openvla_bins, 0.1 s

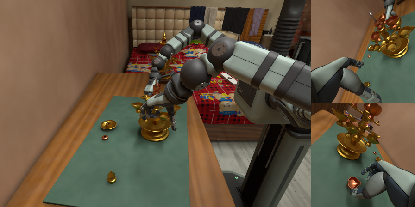R -5 -4 973, 19 92 34, -64 38 -67, 31, tips 13 10 105, 13 69 106, 6 37 62, -8 34 55. L 12 53 576, -3 87 50, 83 30 -47, 81, tips 12 10 103, 20 -89 104, 5 -90 105, -8 -34 55. Base. Camera 547, 2 -87 -50

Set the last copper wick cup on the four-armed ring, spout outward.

129 133 130 128 128 128 78 128 128 128 128 128 128 128 128 128 128 128 128 128 128 128 128 128 128 255 128 128 128 128 128 128 128 128 128 128 128 128 128 128 128
